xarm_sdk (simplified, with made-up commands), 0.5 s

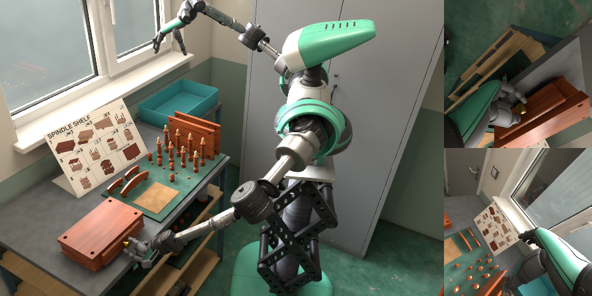R 556 -169 570, 0 0 -100, 100 0 0, 96, tips 15 -12 123, 21 106 124, 4 106 125, -13 107 122, -28 104 102. L 588 382 49, 92 -38 -7, 7 -3 100, 5, tips 0 -33 124, 31 -60 126, 6 -45 79, -10 -40 70, -21 -39 62. Base. Camera 163 1240 1112, 10 -82 -57, -99 -14 3
right.set_servo_cartesian([555.9, -168.8, 570.3, -179.9, -0.3, 90.1])
right.set_gripper_position(850)
right.move_thumb(14.9, -12.0, 123.1)
right.move_index(21.1, 105.6, 124.2)
right.move_middle(3.9, 106.3, 125.3)
right.move_ring(-12.6, 106.7, 121.6)
right.move_little(-28.2, 104.4, 102.2)
left.set_servo_cartesian([588.5, 382.0, 48.9, 94.2, 0.2, 67.7])
left.set_gripper_position(45)
left.move_thumb(-0.1, -32.5, 124.4)
left.move_index(31.3, -60.4, 126.2)
left.move_middle(5.8, -44.8, 78.6)
left.move_ring(-9.7, -40.1, 70.1)
left.move_little(-20.6, -39.1, 62.1)
base.move(0.0, 0.0, 0.0)

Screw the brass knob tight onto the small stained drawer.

right.set_servo_cartesian([555.8, -168.6, 570.4, -179.9, -0.2, 90.1])
left.set_servo_cartesian([588.3, 382.7, 48.8, 94.2, 0.1, 67.7])
left.set_gripper_position(58)
left.move_thumb(17.2, -33.7, 122.6)
left.move_index(15.8, -59.9, 124.3)
left.move_middle(5.8, -44.8, 78.7)
left.move_ring(-9.7, -40.2, 70.2)
left.move_little(-20.4, -39.1, 62.2)
